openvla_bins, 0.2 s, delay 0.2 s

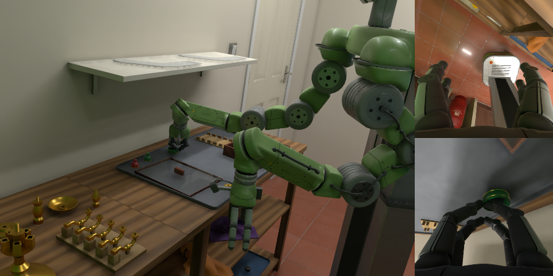R -133 35 1744, -11 61 79, -99 -9 -7, 0, tips 18 -7 146, 18 7 146, -18 5 146, -18 -6 145. L 83 254 1047, -11 94 33, 4 -32 95, 126, tips 18 74 147, 18 -74 147, -18 -74 147, -18 74 147. Base. Camera 657, 11 -94 -33

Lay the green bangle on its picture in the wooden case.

156 116 129 124 145 132 0 128 128 128 128 128 128 128 128 128 128 128 128 128 128 128 128 128 128 255 128 128 128 128 128 128 128 128 128 128 128 128 128 128 128
